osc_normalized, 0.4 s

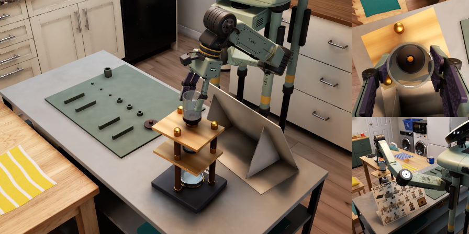R 758 227 1147, 32 -12 -94, -36 -93 -1, 57. Base. Camera 1573 860 1828, -62 -53 -58, -65 76 -1

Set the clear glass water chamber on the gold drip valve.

[0.004, 0.002, -0.074, 0.000, 0.000, 0.000, 0.19, 0.000, 0.000, 0.000]
